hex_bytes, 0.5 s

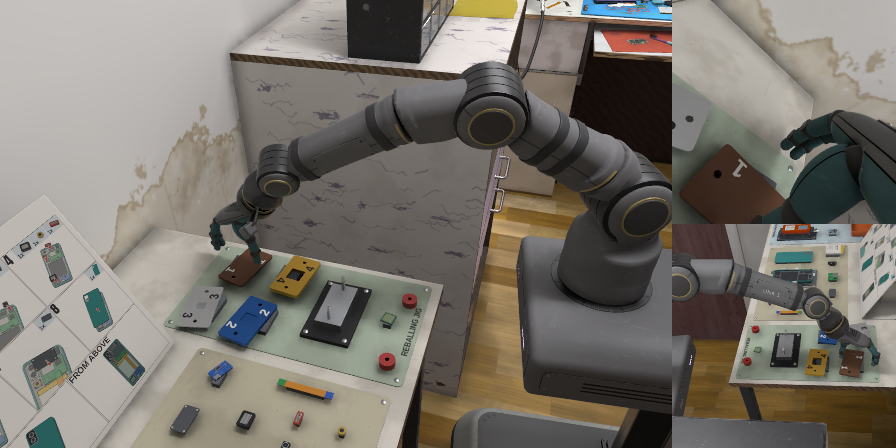R -201 620 755, 0 100 0, -86 0 51, 72, tips 13 -3 104, 18 82 105, 3 82 105. Base. Camera 660, -3 60 80, 100 4 0

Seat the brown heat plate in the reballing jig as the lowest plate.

81D7C19027FE81C81D0007FE7B47F38018597F480085A800800800800
